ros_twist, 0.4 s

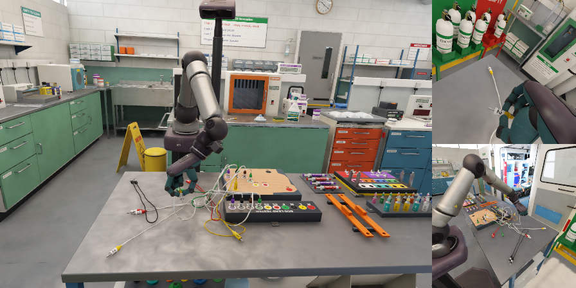R 663 6 105, 13 0 -99, 23 -97 3, 0, tips 17 35 106, 19 56 108, 6 45 63, -10 43 56, -22 42 51. Base. Camera 1384 43 506, -95 8 -30, 7 100 5

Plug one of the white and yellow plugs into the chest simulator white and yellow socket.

twist: {linear: {x: -0.126, y: 0.157, z: 0.015}, angular: {x: -0.32, y: 0.58, z: 1.03}}
gripper: {position: 0.000}
thumb: {thumb_x: 0.000, thumb_y: -0.004, thumb_z: 0.001}
index: {index_x: 0.000, index_y: 0.002, index_z: 0.001}
middle: {middle_x: 0.000, middle_y: 0.000, middle_z: 0.000}
ring: {ring_x: 0.000, ring_y: 0.000, ring_z: 0.000}
little: {little_x: 0.000, little_y: 0.000, little_z: 0.000}
cmd_vel: {linear: {x: 0.000, y: 0.000}, angular: {z: 0.000}}
